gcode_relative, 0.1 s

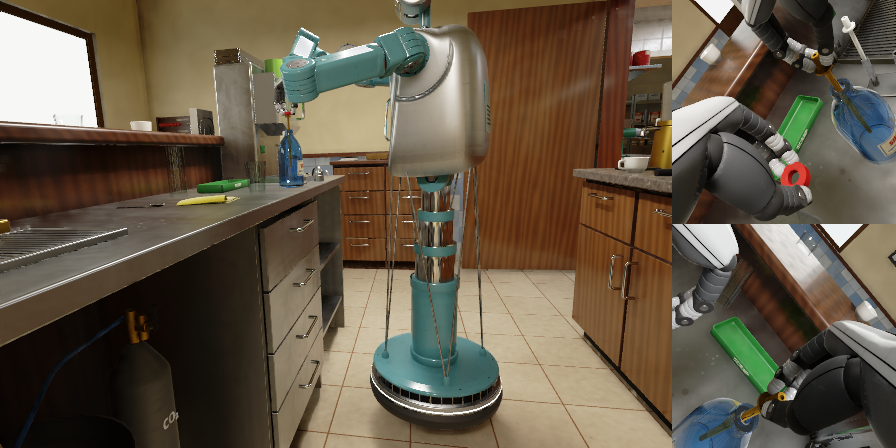R 530 73 1182, 3 2 -100, 87 50 4, 6, tips 15 36 124, 21 57 125, 4 56 125. L 459 187 1168, 0 0 -100, -98 18 0, 21, tips 16 -26 125, 21 -62 126, 5 -61 125. Base. Camera -274 1358 1026, 43 -89 -18, -90 -43 -4

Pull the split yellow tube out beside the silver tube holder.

T1 G91 G1 X0.3 Y-0.7 Z23.4 A0.0 B0.0 C0.0 S2.4
T2 G91 G1 X0.0 Y0.0 Z0.0 A0.0 B0.0 C0.0 S6.3
